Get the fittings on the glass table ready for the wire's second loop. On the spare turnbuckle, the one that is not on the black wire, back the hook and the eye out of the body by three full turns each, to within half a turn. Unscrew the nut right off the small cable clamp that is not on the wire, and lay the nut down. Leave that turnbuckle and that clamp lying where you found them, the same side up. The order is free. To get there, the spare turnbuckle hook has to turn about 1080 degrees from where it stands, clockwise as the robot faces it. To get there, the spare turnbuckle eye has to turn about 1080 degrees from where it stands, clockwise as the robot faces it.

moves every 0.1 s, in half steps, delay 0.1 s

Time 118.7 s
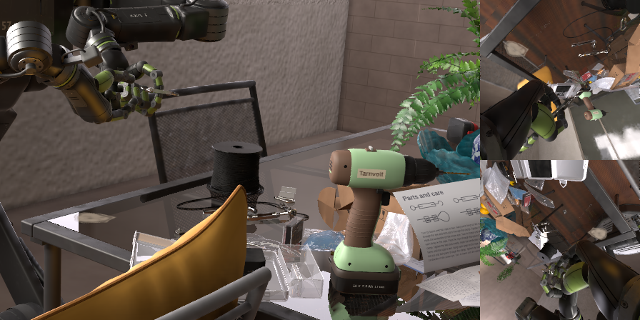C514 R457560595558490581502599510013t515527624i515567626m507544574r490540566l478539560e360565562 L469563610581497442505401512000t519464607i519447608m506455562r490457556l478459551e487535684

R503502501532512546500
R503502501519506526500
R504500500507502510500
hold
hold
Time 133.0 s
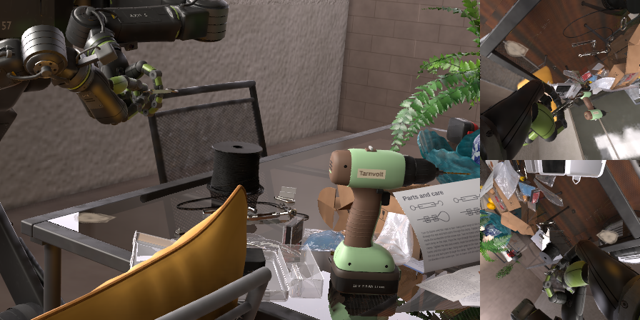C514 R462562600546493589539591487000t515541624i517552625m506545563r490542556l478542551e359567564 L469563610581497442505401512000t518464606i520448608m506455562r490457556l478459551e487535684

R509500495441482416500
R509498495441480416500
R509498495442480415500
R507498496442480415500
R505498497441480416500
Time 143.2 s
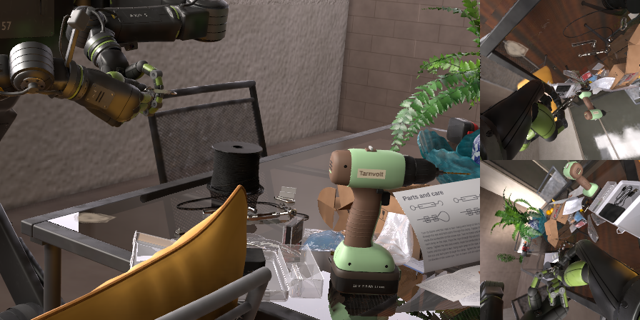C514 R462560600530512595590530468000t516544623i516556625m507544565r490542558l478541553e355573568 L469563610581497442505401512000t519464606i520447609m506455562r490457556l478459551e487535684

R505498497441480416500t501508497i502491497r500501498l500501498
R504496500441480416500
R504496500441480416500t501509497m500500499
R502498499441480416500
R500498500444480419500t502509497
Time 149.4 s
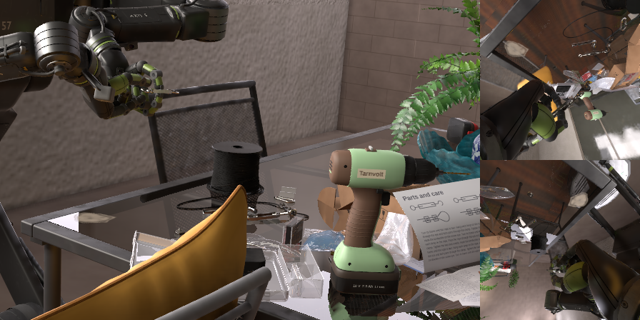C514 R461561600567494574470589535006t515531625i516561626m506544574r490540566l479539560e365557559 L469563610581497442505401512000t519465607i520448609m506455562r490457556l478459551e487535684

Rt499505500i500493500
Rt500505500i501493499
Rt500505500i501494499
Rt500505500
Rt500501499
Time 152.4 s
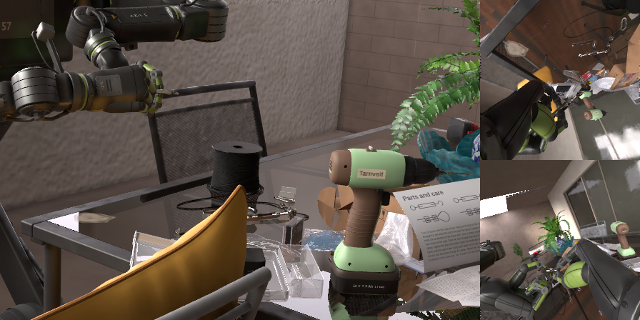C514 R462560600531536588587451489000t515539624i517550625m506545563r490543556l478542550e363582578 L469563610581497442505401512000t519465607i520448609m506455562r490457556l478459551e487535684

R500500500445480420500t503508497i501492497
R500500500446482422500t502505498i500495498l500500501
R500500500453484435500i500496499m500500502r500499502l501500502e515498508
R500502500466488455500t502506498i501495498
R502504499482494476500t502508498i501493498
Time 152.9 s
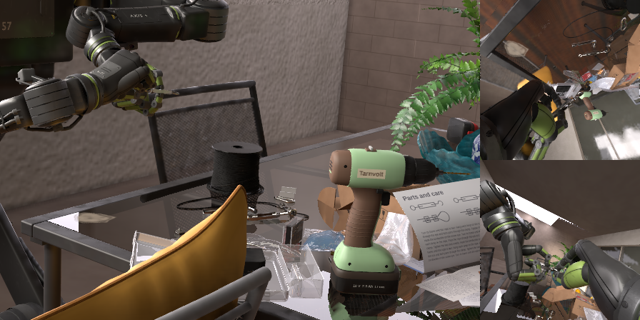C514 R462560600548548574536413534000t516538624i517551625m506545564r490543557l478542552e373582582 L469563610581497442505401512000t519465607i520448609m506455562r490457556l478459551e487535684

R504504498493498490500t502507498i501494498 Lt501489494i502511491
Rt501505499i500496499
Rm500499501r500500501l500499501
hold
Rt500503499i500499500
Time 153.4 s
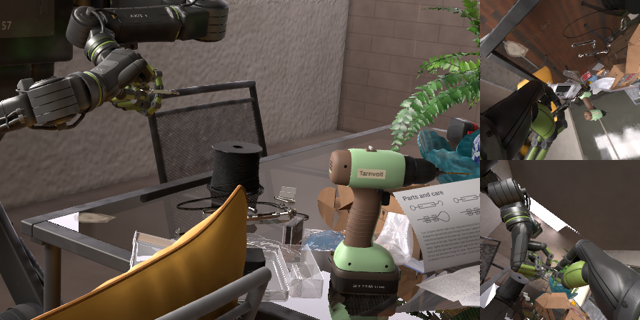C514 R462560600550548572528412539000t516537625i517550625m506544565r490542558l478541553e373582582 L469563610581497442505401512000t518464606i519448608m506455562r490457556l478459551e487535684

Rt500500499i500499500m500501499r500500499l500501499
Rt500498500i500502501
Rt500496500i499504501
Rt500490500i498514500m500499502r500500502l501500501
Rt500487500i498522500m500499505r500500503l501498503
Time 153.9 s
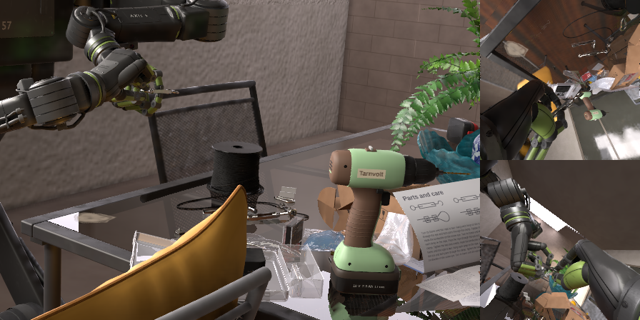C514 R462560600550548572528412539002t516532625i516554626m506545565r490542558l478542552e373582582 L469563610581497442505401512000t518465606i519448608m506455562r490457556l478459551e487535684

Rt500494500i498523498m500499507r500500504l500499502
Rt499499500i499507499r500500503l501498503
Ri500497500m500499504r500498504l501498503
Ri501493501m500500502r500498504
Rt500501500m500500502l500500502
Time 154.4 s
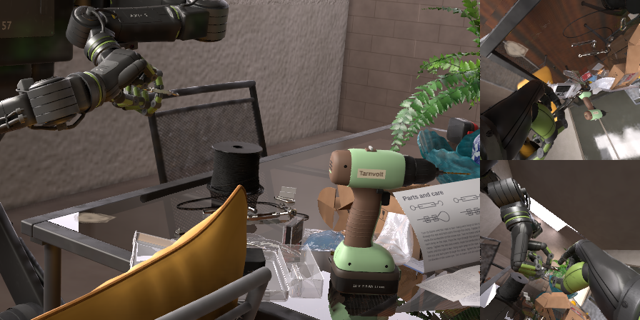C514 R462560600550548572529412539014t515526625i515569626m506543573r490541564l479538557e373582582 L469563610581497442505401512000t518465606i519448608m506455562r490457556l478459551e487535684

Rr500500502
Rm500500501l500500501
Rl500500502
R502502495
R497500486
R490498478
R485498472
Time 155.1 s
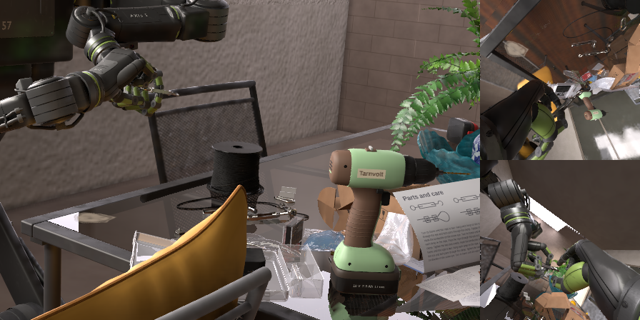C514 R461559598550548572528412539013t515527625i516567626m507543574r490541566l478539560e372581581 L469563610581497442505401512000t518465606i519448608m506455562r490457556l478459551e487535684

R484496470
R486496471
R490498478
hold
hold
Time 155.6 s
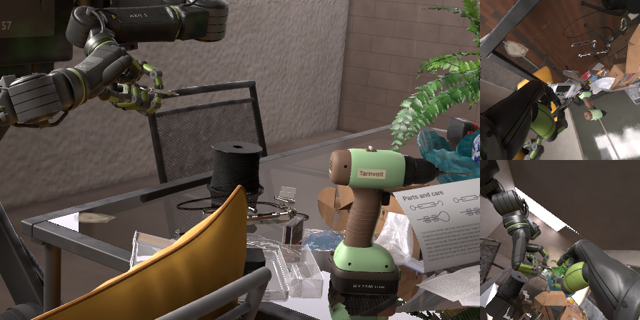C514 R456558592550548572528412539013t515527625i516567626m507543574r490541566l478539560e370580579 L469563610581497442505401512000t518465606i519448608m506455562r490457556l478459551e487535684

hold
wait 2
Rt500496501i500505501m499500505
Rt500484502i501518502m499505523
Rt500471501i504529501m498528544
Rt500467498i505532497m499552544
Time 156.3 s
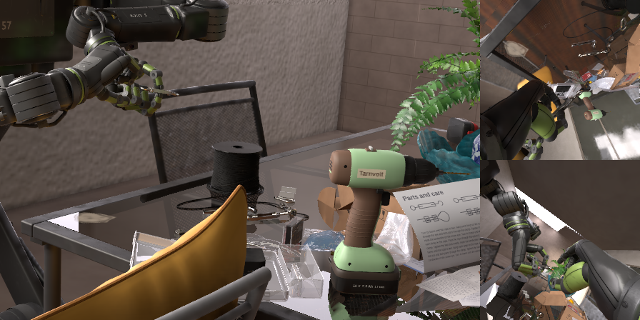C514 R456558592550548572529412539039t515512627i517584628m505548599r490541566l478539560e370580579 L469563610581497442505401512000t518465606i519448608m506455562r490457556l478459551e487535684

Rt500475496i506522496m500551527
Ri505510497m503537508
Rm502518500
hold
R503504496t500505501i500493501m500494499 L505502502
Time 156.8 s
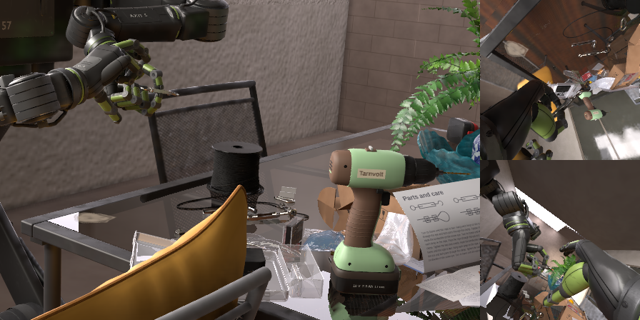C514 R456558592550548572528412539096t515488623i524605624m506605625r490541566l478539560e370580579 L469563610581497442505401512000t518465606i519448608m506455562r490457556l478459551e487535684

R502504495t500512501i500484501m500488500 L516500509498498501500t500489494
R497502490t500516501i500485501m500488500 L527496517492494502500
R491500484t500513500i500488500m500487500 L533496514472482511500
R487498480t500512500i500488500m500488500 L533498510449470519500
R486498474502500499500t500513500i500488500m500488500 L529500503435462524500
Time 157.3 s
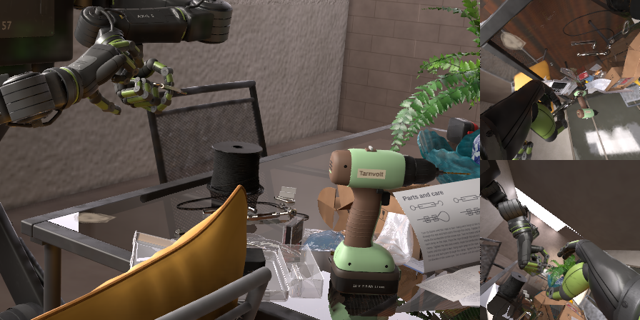C514 R454557589550548572529412539065t515506624i523585625m506587625r490541566l478539560e369580577 L476562614589493454509406533000t518465606i519448608m506455562r490457556l478459551e489538690

R486498471504502498500t500513500i500488500m500488500 L527500499430462527500
R488500470504502495500t500511500i500488500m500488500 L525500496428464526500
R490502469506502494500t500510500i500489500m500488500 L525500496427466524500
R495502466508506493500t500509500i500495500m500495500 L524500494424468523500
R500504466510508493500t500503500i500496500m500495500 L523500492421472522500e482546505
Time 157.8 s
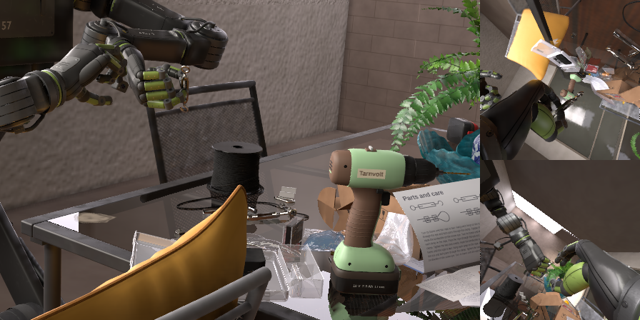C514 R450556581554542573526409534031t515523624i523568626m506569625r490541566l478539560e367579577 L482561614600497492506452588000t518465606i519448608m506455562r490457556l478459551e485553693

R508506468510508490500t500503500m500497500 L522500490421476522500e481544508
R514508472510508490500m500499500 L522500490420480521500e480544509
R523510476510510490500t501507499i500496499m500497499r500500498l501501498 L521500493418482517500e478542510
R530512484511510492500t500502500i500499500m500499500r500499500l501500500 L521502493417486515500e476542511
R533512493510510493500i500501500 L520502491416492514500e475542513
